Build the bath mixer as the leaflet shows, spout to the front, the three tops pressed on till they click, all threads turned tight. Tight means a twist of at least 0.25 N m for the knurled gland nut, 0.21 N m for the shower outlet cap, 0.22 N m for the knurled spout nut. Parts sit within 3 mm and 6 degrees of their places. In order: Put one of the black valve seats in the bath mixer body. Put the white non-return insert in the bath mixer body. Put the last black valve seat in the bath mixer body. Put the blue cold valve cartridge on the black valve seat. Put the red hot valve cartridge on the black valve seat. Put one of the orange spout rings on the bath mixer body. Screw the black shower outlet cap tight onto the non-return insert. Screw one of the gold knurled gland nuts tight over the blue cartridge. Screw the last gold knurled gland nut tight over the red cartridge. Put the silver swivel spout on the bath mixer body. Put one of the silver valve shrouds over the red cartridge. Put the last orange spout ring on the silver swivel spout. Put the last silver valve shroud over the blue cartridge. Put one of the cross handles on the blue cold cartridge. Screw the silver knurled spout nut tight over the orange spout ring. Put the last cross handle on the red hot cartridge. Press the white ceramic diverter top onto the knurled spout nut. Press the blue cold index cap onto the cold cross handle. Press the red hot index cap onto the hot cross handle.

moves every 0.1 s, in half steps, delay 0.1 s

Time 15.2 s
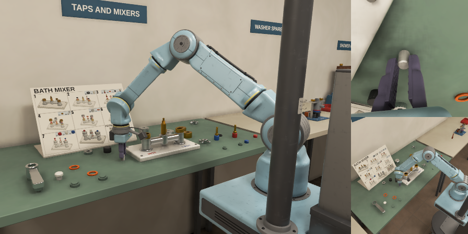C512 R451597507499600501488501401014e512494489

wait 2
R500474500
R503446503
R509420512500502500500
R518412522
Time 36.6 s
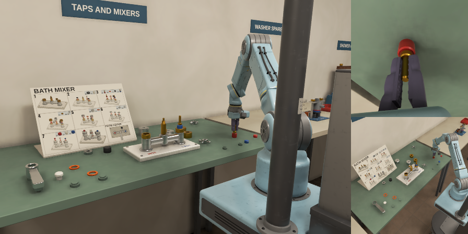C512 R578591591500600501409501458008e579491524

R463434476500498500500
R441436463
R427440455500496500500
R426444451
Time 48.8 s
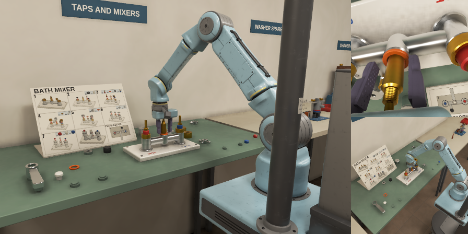C512 R486580536500600501418500443044e535478495

R498482499
R495462497
R497432497
R496410499500496500503
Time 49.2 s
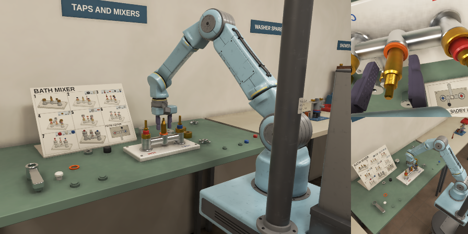C512 R486572535500600501418500443044e537475492

R472414497500472500500
R445438493500444500500
R419480492500424500500
R406516489500416500500
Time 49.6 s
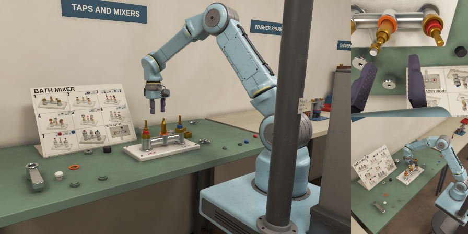C512 R475558534499600501443500417047e536475491

R402542488500412500500
R406550487500408500500
R411556490500408500500
R411562490500408502500
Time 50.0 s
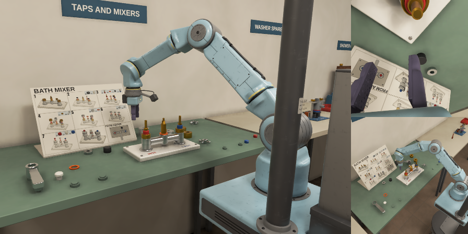C512 R455568532500600501508501400047e523489498

R415568489500412502500
R423568489500418502500
R440564492500436502500
R462552495500456500500
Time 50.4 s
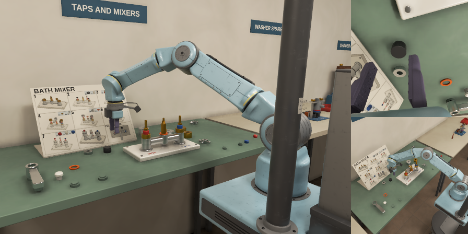C512 R438582530500600501562501422047e511507501

R481530499500476500500
R494512500
hold
hold
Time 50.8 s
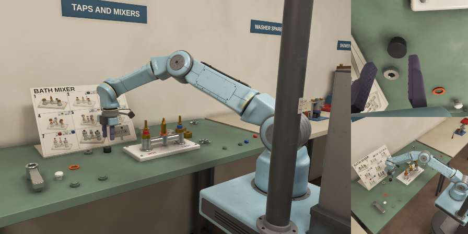C512 R436586529500600501570501429047e509511501

R491518498
R486534495
R487544497
R494542500
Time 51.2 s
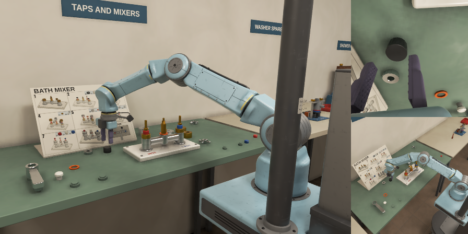C512 R434592529500600501570501429047e506515501

R496536501
R498526500
hold
R500502502
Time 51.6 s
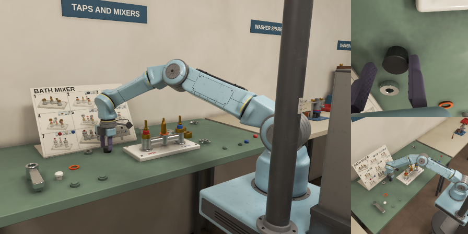C512 R433597529500600501570501429047e505518502

hold
R500502500500500500460
R500500500500500500460
R500500500500500500460
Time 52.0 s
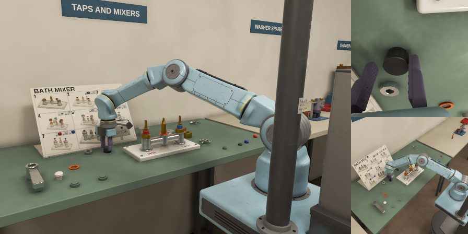C512 R433598529500600501570501429034e505519502

R500500500500500500465
hold
hold
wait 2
R510474506500492500500
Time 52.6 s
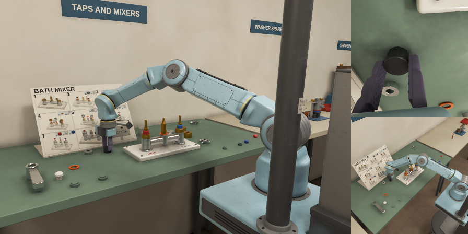C512 R433598529500600501570501429032e505519502

R526450512500482500500
R554440526500468502500
R575448537500454500500
R590452545500444500500e581440541
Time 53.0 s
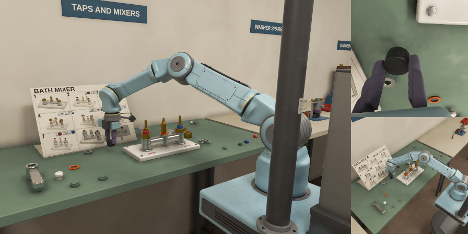C512 R442588533499600501582501442031e515507506

R592456547500440500500
R595460548500438498500
R594464546500438498500
R597466548500436500500
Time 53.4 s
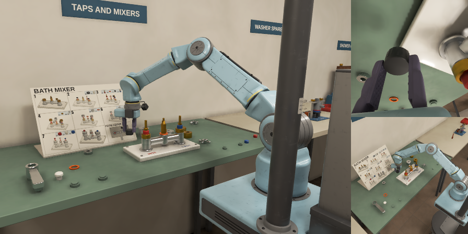C512 R462579543500600501599500484031e533496513

R597468550500438500500
R597474550500440498500
R592480547500446498500
R576494539498458500500
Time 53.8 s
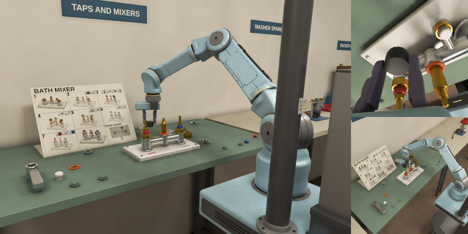C512 R483572553500600502595500530031e551489517

R557506529500470500500
R529508515500484500500
R507502504
hold
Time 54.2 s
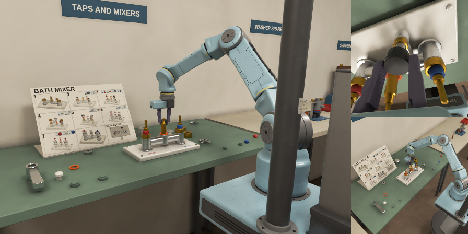C512 R494573558499600501588500547031e557489519

hold
R500516500
R500530498
R500530498
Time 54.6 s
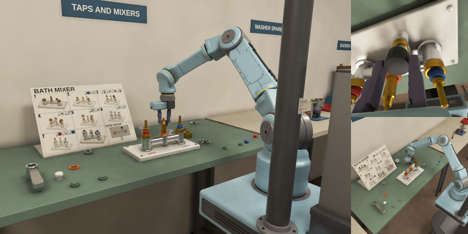C512 R494576558499600501588500547031e557490520

R500520500
R500510500
hold
hold
